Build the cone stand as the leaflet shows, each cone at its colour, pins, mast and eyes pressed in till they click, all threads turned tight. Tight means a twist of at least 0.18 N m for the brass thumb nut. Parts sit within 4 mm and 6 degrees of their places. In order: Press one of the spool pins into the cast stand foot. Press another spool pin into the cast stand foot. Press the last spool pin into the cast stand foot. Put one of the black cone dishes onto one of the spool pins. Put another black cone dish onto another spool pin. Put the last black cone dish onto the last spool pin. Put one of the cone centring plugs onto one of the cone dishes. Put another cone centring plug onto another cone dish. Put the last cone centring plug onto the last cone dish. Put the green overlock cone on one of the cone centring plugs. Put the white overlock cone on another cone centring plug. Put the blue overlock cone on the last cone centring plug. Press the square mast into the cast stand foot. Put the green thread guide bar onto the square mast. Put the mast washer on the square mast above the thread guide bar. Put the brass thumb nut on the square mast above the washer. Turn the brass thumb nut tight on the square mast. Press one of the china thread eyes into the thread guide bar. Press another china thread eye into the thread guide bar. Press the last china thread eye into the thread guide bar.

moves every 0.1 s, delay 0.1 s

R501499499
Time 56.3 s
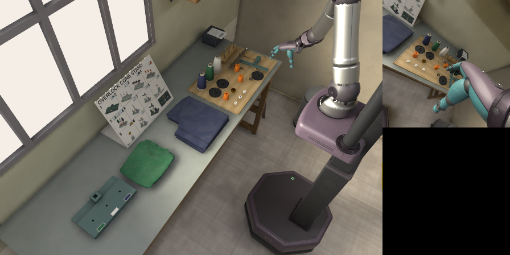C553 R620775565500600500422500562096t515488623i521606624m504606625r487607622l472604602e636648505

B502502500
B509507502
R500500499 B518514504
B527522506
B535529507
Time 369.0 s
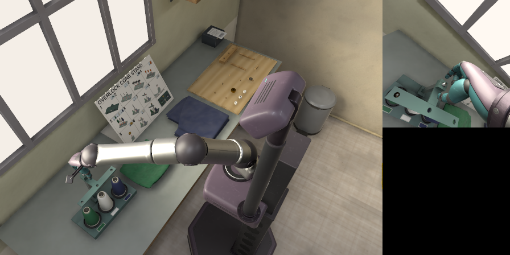C553 R394784403503600499415503553050t515503626i514593627m506544574r490541566l479539560e501704380

Rt500480497i501517497
hold
hold
hold
R502492501t500505501i500495501
R503486502t500511501i500489501
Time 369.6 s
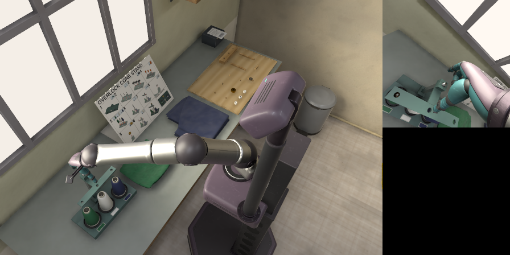C553 R394783403503600499415503553069t515489624i515604624m506544574r490540566l479539560e501703380

R508481507500501501500t500514501i500486501e508494499
R515483514500502501500t500512497i500487494e512490500
R525488523500503500500t500510491i500487486
R534494532500504500500t501512483i501489483
R542501541501505500500t501509486i501491489
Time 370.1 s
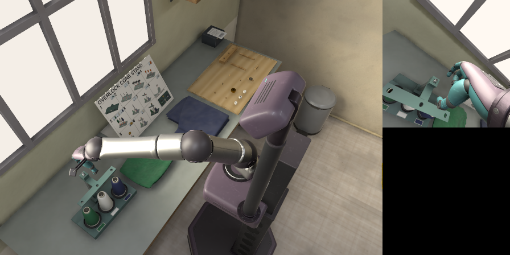C553 R401778410503600499417503556036t516511616i516579612m506544574r490540566l479539560e507698382

R547506545500506500500t501512491i501492496
R549509547500507500500t499502500i500499499r500500499
R549510547500507500500t500501499i501497500r499500500
R549511548500508500500t500501498i501498499r500500499
R549511547501508500500t501506497i501493498m500500498r500500498l500501498
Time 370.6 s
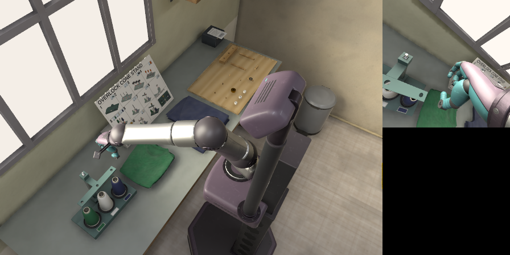C553 R421781429502600499423502563025t516518607i517572608m506544574r490540566l478539560e518690387

R549511548500509500500t500504499i499499500m500499500r501500500l501500500
R549511547500509500500i500497500m500500499l501500500
R549511547500509500500i500502501m500500501r500500501
R550511547501509500500
R550511548501510500500
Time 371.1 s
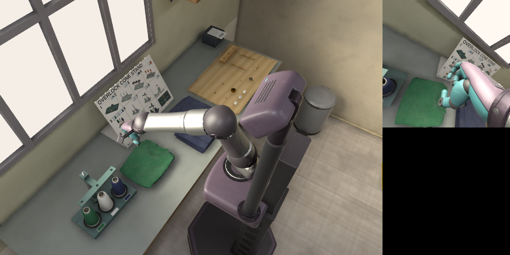C553 R441786450502600499432502573019t516523606i517570607m506543574r490540566l479539559e524685394

R549511547500510500500
R549511548500511500500
R549511548500511500500
R549511548500511500500
R549511547501511500500
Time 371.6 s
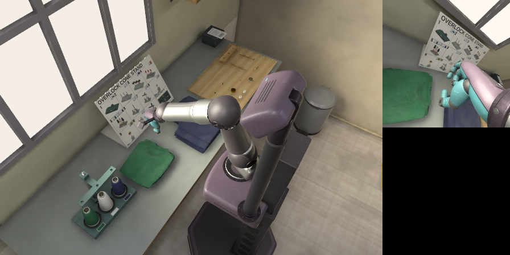C553 R464792472501600498446502584020t516522606i517571607m506544574r490540566l479539559e527682402

R549511547501511500500
R549511547501511500500
R550511548500511500500
R549511548500511500500
R549511548500512500500
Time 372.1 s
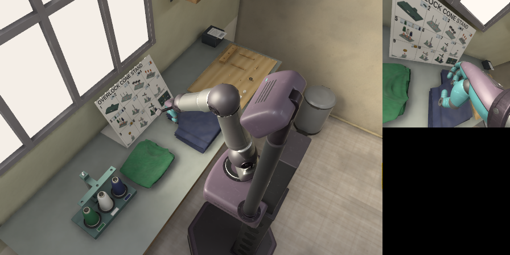C553 R484797493501600498460502592020t516522606i517571607m506544574r490540566l479539559e527681414

R549511547501512500500
R549511548501512500500
R550511548501512500500
R550511548500512500500
R550511548500512500500
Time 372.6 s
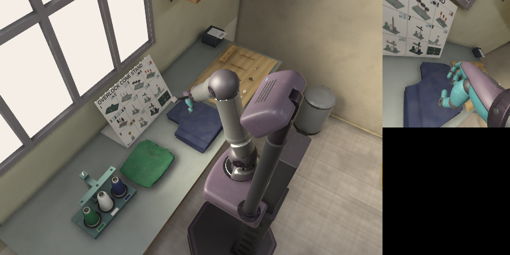C553 R503801511501600499475501597020t516522606i517571607m506544574r490540566l479539559e528682431

R550511547500512500500
R550511547501512500500
R550511547501511500500
R550511547501511500500
R550511547501511501500
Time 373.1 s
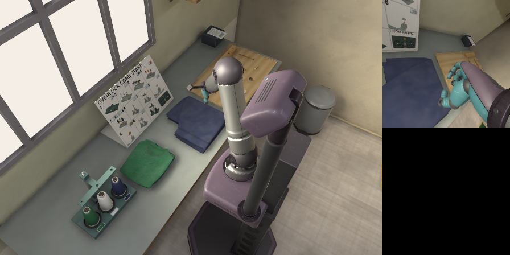C553 R524806532501600499492501600020t516522606i517571607m506544574r490540566l479539559e534686449

R549511546501511501500
R549511546501511500500
R549510546501511500500
R548510546501510500500
R548510546501510500500
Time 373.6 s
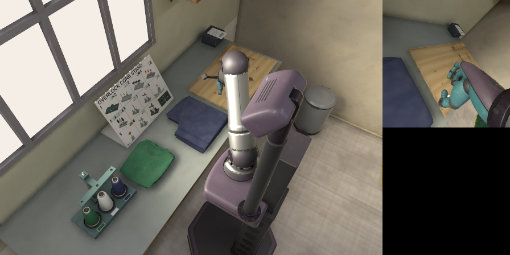C553 R544811552500600499508501600020t516522606i517571607m506544574r490540566l479539559e542694466

R549511546501510500500
R549511546501510500500
R548511546501509500500
R548510546501509500500
R548511546501508500500
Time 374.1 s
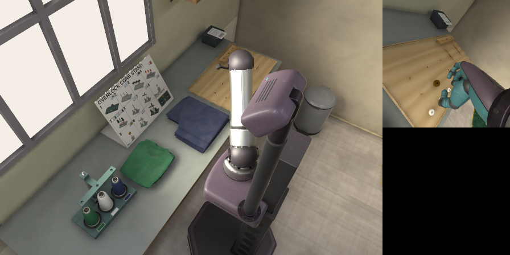C553 R565816573500600500522501598020t516522606i517571607m506544574r490540566l479539559e550706480

R548511546501508500500
R548513545501508500500
R547515544501507500500
R545520542501507499500
R540524538501506499500
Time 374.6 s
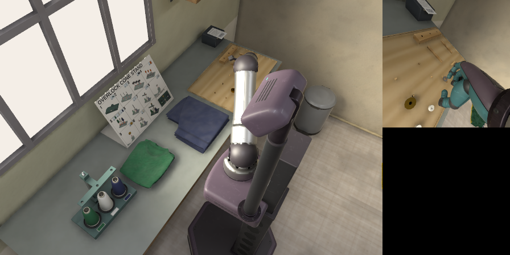C553 R587824594500600500534500594020t516522606i517571607m506544574r490540566l479539559e559724493

R531529530501505500500
R522530521501504500500
R513526511
R506520504
R502511501501501500500
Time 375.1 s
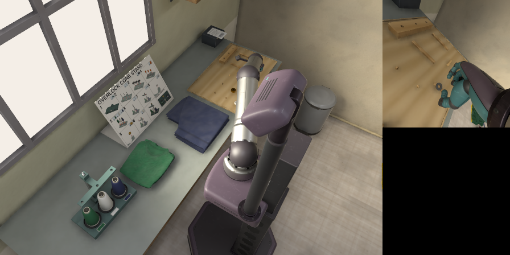C553 R595835602500600500538500593020t516522606i517571607m506544574r490540566l479539559e564742500

hold
hold
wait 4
R500499497
R499498497
hold
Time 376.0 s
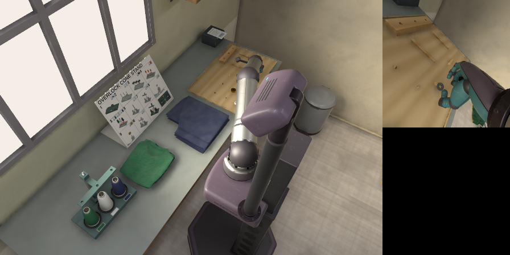C553 R595836602500600500538500592020t516522606i517571607m506544574r490540566l479539559e564743500

hold
hold
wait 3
R501506498
R501513498500500499500
R501518498
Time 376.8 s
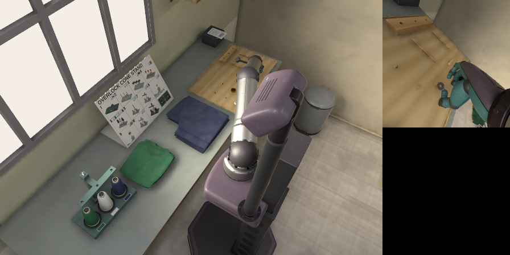C553 R595838602500600500538500592020t516522606i517571607m506544574r490540566l479539559e563744500

R500516499
R500511499500500500500
R500507499
hold
R501502499
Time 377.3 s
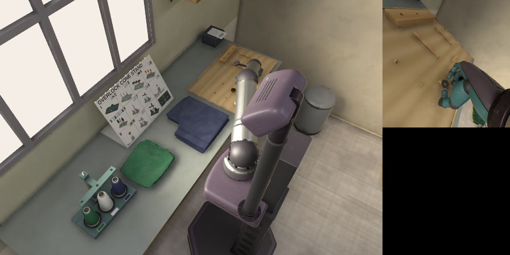C553 R594843602500600500538500592020t516522606i517571607m506544574r490540566l479539559e563748501

hold
hold
hold
Rt501505500i500495500
R499499499
Ri500495500
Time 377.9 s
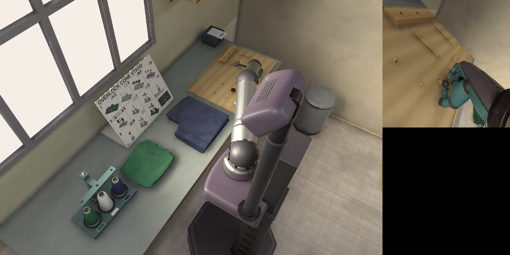C553 R595843602500600500538500592015t517526606i517568608m506544574r490540566l479539559e564748501

Ri500495500
Rt500501500i500495500
Rt500502500i500495500
Rt500503500i500497500
Rt500501499i500499499
Rt501503499i501497498m500500497r500500498l500501498
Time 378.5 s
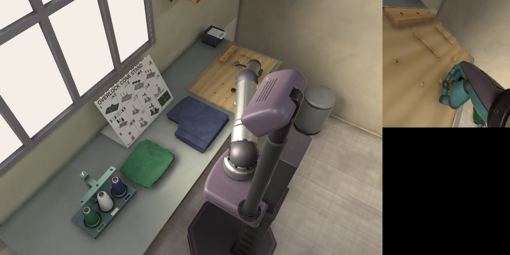C553 R594843602500600500538500592010t517528607i518563608m506543574r490540566l479539559e563748501

Rr500500497l500500497
R500499499i501495499m500500497
R500496499t500503499m500500497r500500497l500500498
R500492499t500503498m500500497r500500497l501501498
R500489499m500500497l501501498
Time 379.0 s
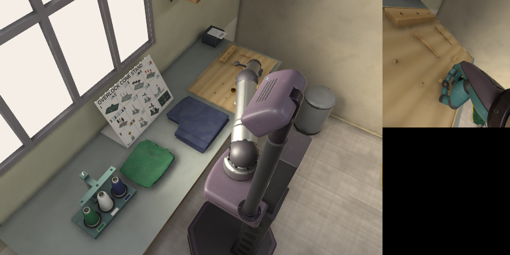C553 R594843602500600500538500592009t518529607i518562608m506544569r490540561l479540555e563748501

R500486498m500500497r500500497l500501498
R499482497500499500500
R496476495500498500500m500501497r500501498l500501498
R489469488500497500500
R480465479500495500500
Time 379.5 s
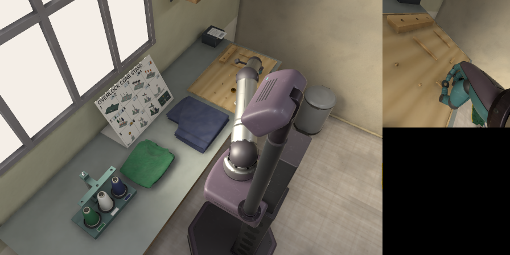C553 R594836601500600500537500593009t518529607i518562609m506544565r491541558l479541553e563740499

R468465468500493500500r499501499
R460469460500492500500
R454476454499491500500
R453481451499491500500
R451484451499490500500
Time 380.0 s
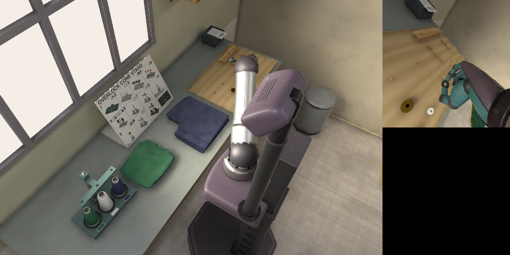C553 R577822584501600500526500597009t518529607i518562609m506545564r490541557l479541552e556716489

R451486450500489501500
R451486451500488501500
R451487450499488501500
R451486451499487500500
R451487450499487500500
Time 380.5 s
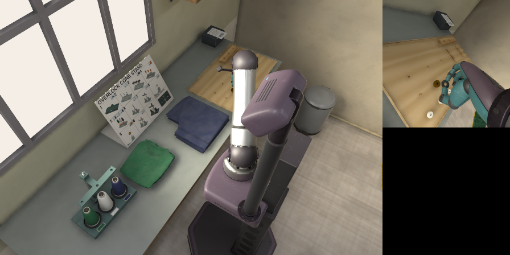C553 R556817563500600500509500600009t518529607i518562609m506545564r490541557l479541552e551700475

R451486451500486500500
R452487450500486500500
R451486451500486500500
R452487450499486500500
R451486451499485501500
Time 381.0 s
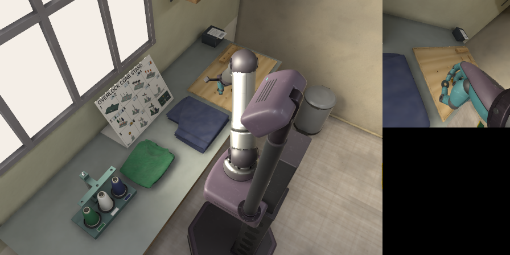C553 R534811543501600501488499599009t518529607i518562609m506545564r490541557l479541552e547690461

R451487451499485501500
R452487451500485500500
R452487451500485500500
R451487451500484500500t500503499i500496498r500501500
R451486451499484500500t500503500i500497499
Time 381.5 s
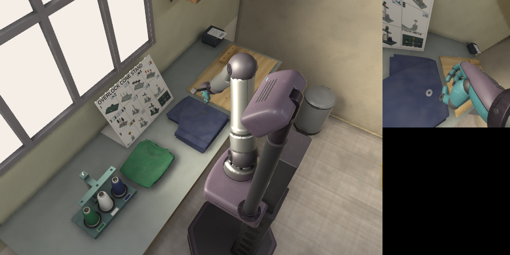C553 R515806524501600501468499595004t518532605i519558607m506545564r490542557l479541552e544683447

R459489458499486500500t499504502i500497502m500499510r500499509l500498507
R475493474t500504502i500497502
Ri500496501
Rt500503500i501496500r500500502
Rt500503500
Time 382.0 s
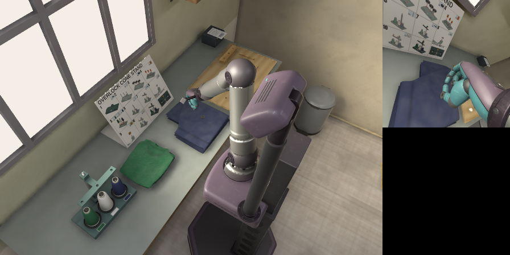C553 R503803511501600500455500589000t518537607i519552608m506543574r490541566l478539559e542681440

R502501501500500500500t500493500i499511500
R506504503t499487499i497520499
R512508507t499486499
R519514512t499490500
R525521517
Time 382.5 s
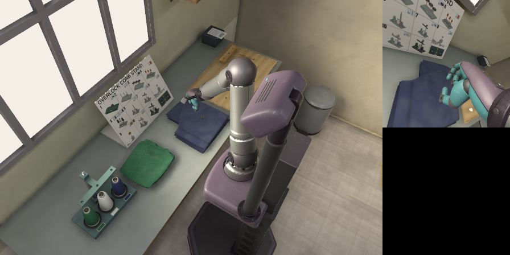C553 R506805513501600500455500589018t517524606i517571607m506544574r490540566l478539559e544682444

R530530521500501501500t500498500
R531537522
R528543519
R521545514
R513543508
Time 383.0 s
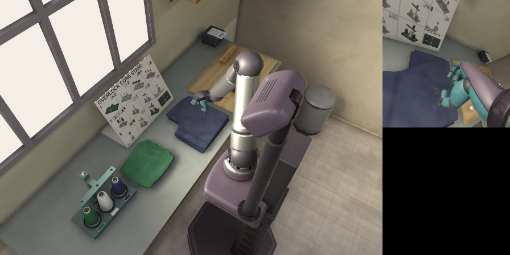C553 R517821522500600500456500590020t517522606i517572607m506544574r490540566l478539559e553691463

R507536503
R502526500
R500517499
R500509499
R501504499
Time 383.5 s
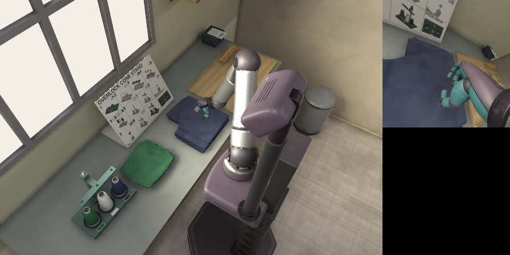C553 R519832523500600500456500590020t517522606i517572607m506544574r490540566l478539559e552699473

hold
hold
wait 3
R500505499
R500511499500501501500
R500515499
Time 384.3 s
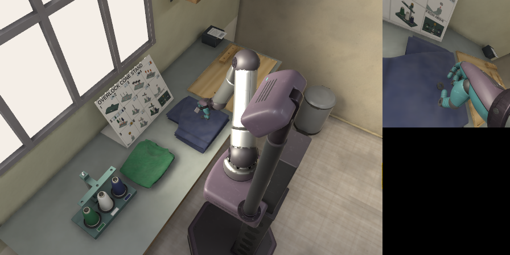C553 R519834523500600500456500590020t517522606i517572607m506544574r490540566l478539559e552700475

R500515499
R501511499
R501507499
R501504499
R500503499
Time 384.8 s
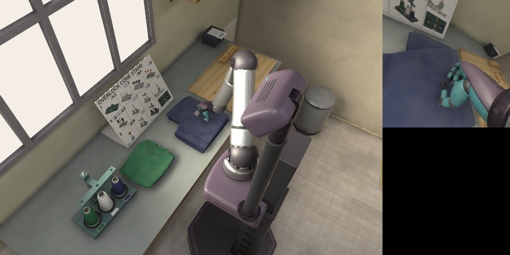C553 R519839522499600500456500590020t517522606i517572607m506544574r490540566l478539559e552704479

R500502499
hold
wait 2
Rt500505500i500495500
hold
Ri501495500
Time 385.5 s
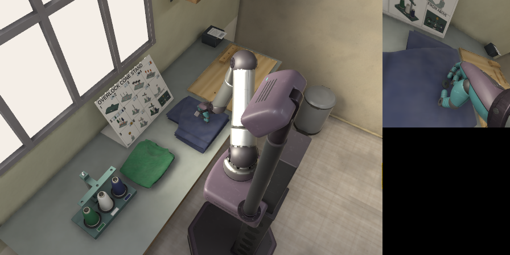C553 R519840522499600500456500590015t517525606i517568607m506544574r490540566l478539559e552704479

Ri501495500
Rt501501500i501495500
Rt500502500i500495500
Rt500503500i500495500
Rt500501500i499500500
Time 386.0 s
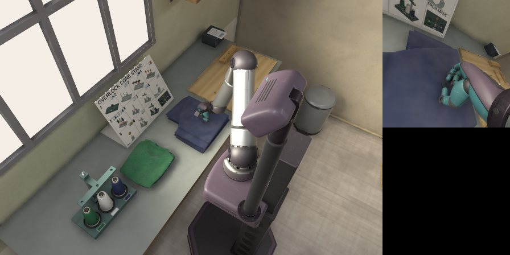C553 R519840522499600500456500590010t517528607i518562608m506544574r490540566l478539559e552704479

Rt500502499i500498499m500500499r500500499
Rt501503498i501497498m500500497r500500497l501500497
Ri501496498
R500501499t500504498i501495498m500500497r500500497
Rm500500497r500500497l500500498
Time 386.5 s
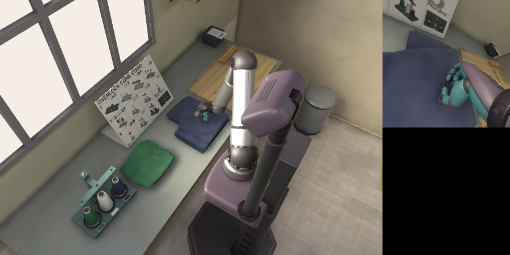C553 R519840522499600500456500590009t518529607i518563608m506544571r490540563l479539556e552704479

R500500499m500500497l500500498
Rm500500497r500500497l500501498
hold
Rt500503498m500500497r500501498l500501498
hold
hold
